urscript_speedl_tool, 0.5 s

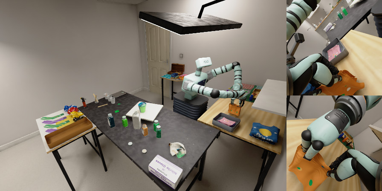R 1011 793 1255, 0 100 0, 80 0 60, 0, tips 13 27 105, 17 40 105, 2 40 105. L 951 793 1311, 0 100 0, 63 0 78, 0, tips 13 -26 104, 18 -38 104, 4 -38 105. Base. Camera 1704, -3 42 91, 100 8 0

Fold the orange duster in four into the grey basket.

speedl(in_tool([-0.008, -0.058, 0.005, 0.00, 0.00, 0.02]), a=5) # right
rq_move(255) # right
set_thumb([0.000, 0.000, 0.000]) # right
set_index([0.000, 0.000, 0.000]) # right
set_middle([0.000, 0.000, 0.000]) # right
speedl(in_tool([0.005, -0.057, 0.005, 0.00, 0.00, 0.02]), a=5) # left
rq_move(255) # left
set_thumb([0.000, 0.000, 0.000]) # left
set_index([0.000, 0.000, 0.000]) # left
set_middle([0.000, 0.000, 0.000]) # left
set_base([0.000, 0.000, 0.000])
